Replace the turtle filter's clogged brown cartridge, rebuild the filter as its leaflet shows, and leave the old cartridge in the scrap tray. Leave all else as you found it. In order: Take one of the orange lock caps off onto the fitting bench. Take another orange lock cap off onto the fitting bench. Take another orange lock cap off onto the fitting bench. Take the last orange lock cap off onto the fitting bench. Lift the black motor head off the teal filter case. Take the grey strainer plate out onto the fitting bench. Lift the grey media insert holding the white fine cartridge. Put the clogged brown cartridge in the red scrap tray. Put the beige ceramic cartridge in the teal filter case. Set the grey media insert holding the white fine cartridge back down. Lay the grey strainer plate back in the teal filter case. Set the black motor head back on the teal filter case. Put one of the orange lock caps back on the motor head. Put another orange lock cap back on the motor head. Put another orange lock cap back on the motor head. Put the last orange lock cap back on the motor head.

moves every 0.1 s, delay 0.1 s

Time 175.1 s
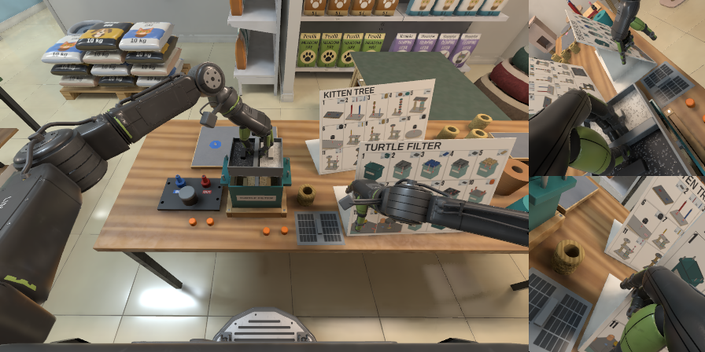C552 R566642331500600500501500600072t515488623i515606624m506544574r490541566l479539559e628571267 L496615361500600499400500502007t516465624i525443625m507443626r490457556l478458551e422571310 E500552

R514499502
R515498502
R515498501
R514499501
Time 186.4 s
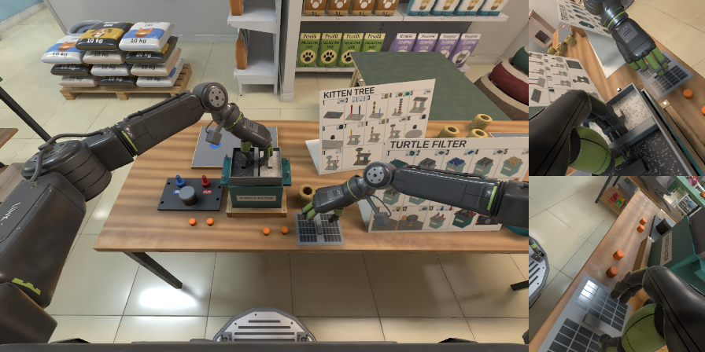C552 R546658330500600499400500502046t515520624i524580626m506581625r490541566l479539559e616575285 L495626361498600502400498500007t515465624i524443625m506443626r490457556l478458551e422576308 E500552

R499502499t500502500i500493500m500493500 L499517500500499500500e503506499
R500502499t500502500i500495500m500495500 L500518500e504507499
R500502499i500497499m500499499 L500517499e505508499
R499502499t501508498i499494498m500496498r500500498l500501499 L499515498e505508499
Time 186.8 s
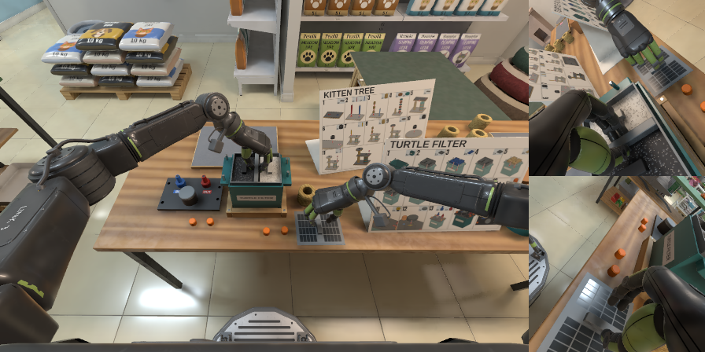C552 R546659330500600500400500501031t515524625i524569626m506570625r490541566l479539559e615575285 L495633361498600501400498500007t515465624i524443625m506443626r490457556l478458551e423578308 E500552

R499502499t500503499i499498499m500498499r499500500l501500500 L499513498e504506499
R500502499t501509498i499496499m500495499r500500498l500500499 L499511499
R500502499t501513497i499494499m500493499r500500497l500500497 L499508499
R499502499t500496501i501503501m500502501r500500501l500500501 L499503499
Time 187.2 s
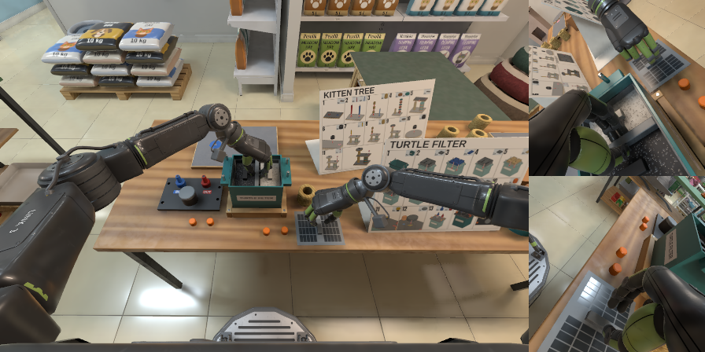C552 R546661330500600500400500501018t516532623i523564624m506566624r490541565l479539559e615576285 L495640361498600501400498500007t515465624i524443625m506443626r490457556l478458551e424582307 E500552

R499502499t499492502m500503502 L500500499
R499502499r500500502l500500502
R499503499500499499500r500500501
R499506499
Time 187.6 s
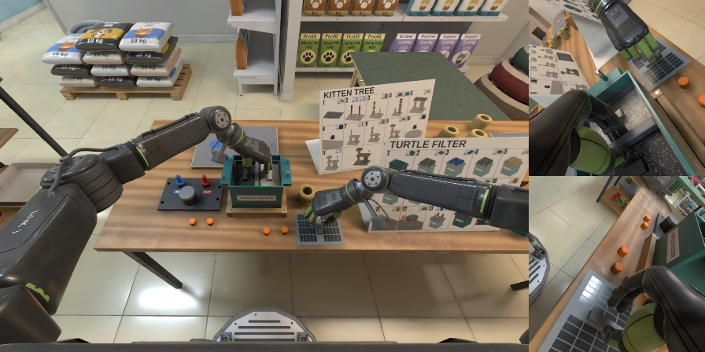C552 R546662330500600500400500501025t515527624i524567625m506567625r490540566l479539560e615577285 L495641361498600502400498500007t515465624i524443625m506443626r490457556l478458551e424582307 E500552

R500510499500500500500
R500511499
R499510499
R499506499
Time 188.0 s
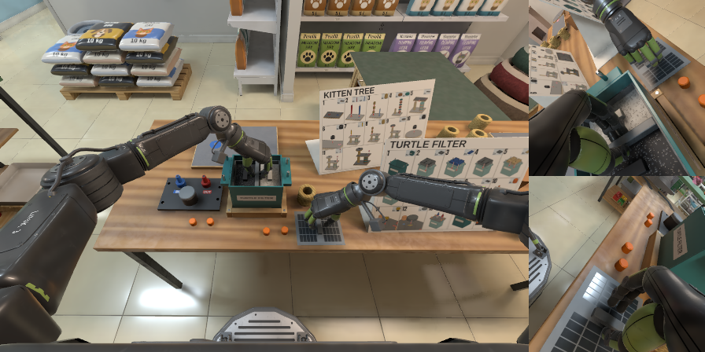C552 R546666330500600500400500500026t515526624i524567625m506567626r490540566l478539559e613580286 L495641361498600502400498500007t515465624i524443625m506443626r490457556l478458551e424582307 E500552

hold
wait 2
Rt500506500i500495500m500494500 L499499499t500490497i499504499m500505498
L499498499t500499500i500501500m500501500
Ri500494500m500494500 Lt500502500i500498500m500498500
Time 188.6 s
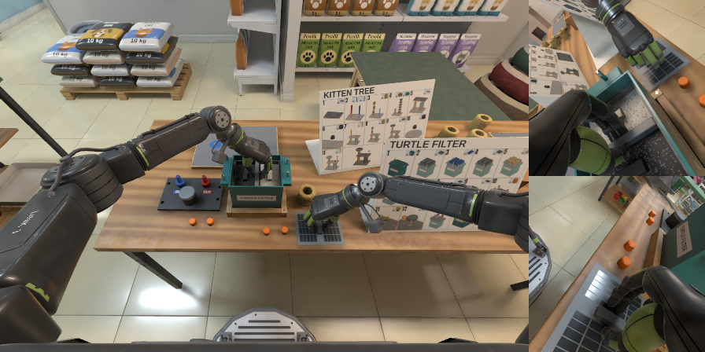C552 R546668330500600500400500500024t515527624i524567626m506566626r490540566l478539559e613581286 L495641361498600502400498500007t515465624i524443625m506443626r490457556l478458551e424582307 E500552

Rt500505500i500494500m500494500 L499498499t500504500i500496500m500496500
Rt500504500i500494500m500494500 Lt500507499i500492499m500491499r500501502l500501501
Rt500505500i500494500m500497500 Li500493500r500502506l501502505
Rt500503499i499498499m500498499 Lt500503500m500493500r500501504l500501503
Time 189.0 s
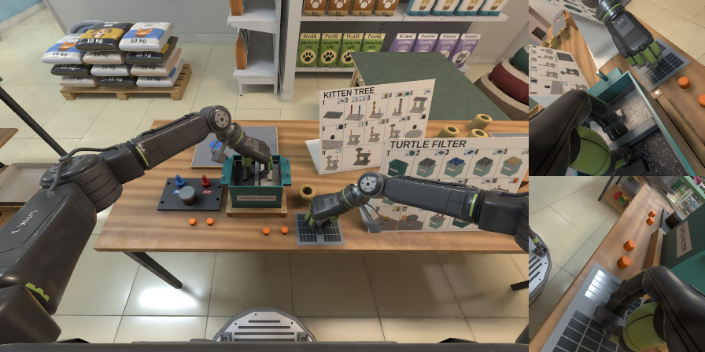C552 R546667330500600500400500500011t515532625i524559626m507559626r490540566l478539559e613580286 L495640361498600502400498500018t515471624i524437625m507438625r490458557l478459551e424582307 E500552

Rt501507498i499498499m500497498r500500498l501500499 Lr500501503l501501505
Rr500500497l501500497 Lr500501505l501501504
Lm499497500l501501504
Ri499497499r500500497 Lm499497501r500500504
